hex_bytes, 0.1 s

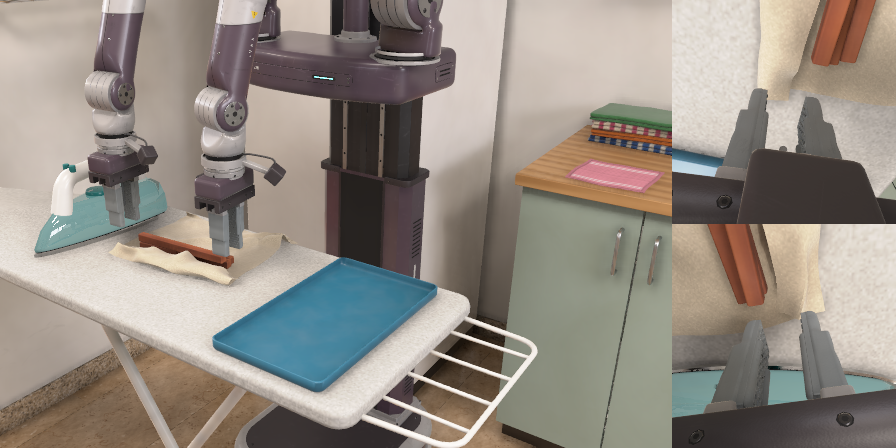R -373 479 1185, 0 100 1, -48 1 -88, 26. L -173 480 1068, -1 100 0, 48 0 88, 26. Base. Camera 1425, 0 38 92, 100 -1 0

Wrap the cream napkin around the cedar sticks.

800800800800800800B838057E9806800800800B9B800800800
